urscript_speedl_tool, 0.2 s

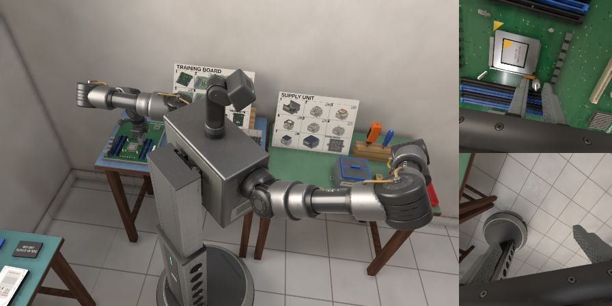R 563 917 616, 0 100 0, 62 0 -79, 110. L -406 1242 1247, 0 100 0, 13 0 99, 21. Base. Camera 2129, 3 73 69, 100 -4 0

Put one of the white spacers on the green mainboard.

speedl(in_tool([0.000, 0.000, 0.000, 0.00, 0.00, 0.00]), a=5) # right
rq_move(0) # right
speedl(in_tool([-0.007, -0.001, -0.067, 0.00, 0.00, 0.00]), a=5) # left
rq_move(211) # left
set_base([0.000, 0.000, 0.00])
